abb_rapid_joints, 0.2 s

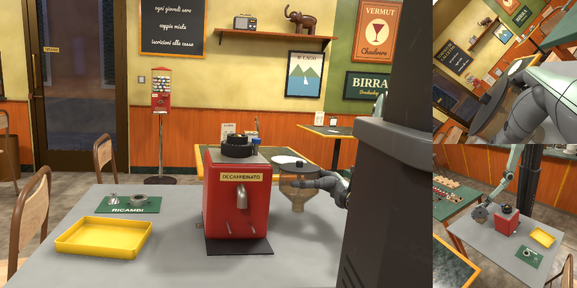R joints 20 10 40 118 -56 -50, 618 31 122, 44 89 -8, 90 -44 0, 115, tips 18 -17 145, 27 128 147, 5 128 148, -16 128 145. Torso joints 786. Camera -325 216 418, 97 11 -21, 12 -99 5
MoveAbsJ [20.5,10.2,40.2,117.7,-55.7,-49.7], vmax, fine, tool0;
g_MoveTo 115.2;
Set_thumb [18.1,-17.3,145.3];
Set_index [27.1,128.5,146.9];
Set_middle [4.9,128.1,147.8];
Set_ring [-16.4,127.7,145.1];
Set_torso [785.6];

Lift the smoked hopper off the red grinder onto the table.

MoveAbsJ [20.5,11.5,37.0,118.4,-56.6,-51.6], vmax, fine, tool0;
g_MoveTo 111.5;
Set_thumb [19.2,-3.3,148.3];
Set_index [27.6,121.8,149.0];
Set_middle [5.8,123.7,148.9];
Set_ring [-16.4,120.7,147.1];
